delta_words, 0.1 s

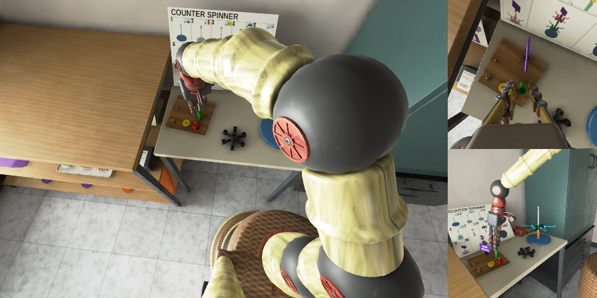R -97 642 475, -7 98 20, 94 0 33, 27. Base. Camera 733, 0 91 42, 100 0 0

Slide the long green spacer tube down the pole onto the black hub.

R left 1 close 27 B500500500
